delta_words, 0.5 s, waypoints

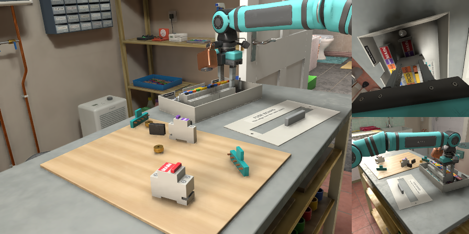R 175 310 1165, -1 100 0, 63 1 -77, 42. Base. Camera 377, -2 35 94, 100 6 0

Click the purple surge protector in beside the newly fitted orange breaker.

R up 2 tipaway 0 open 19 B500500500
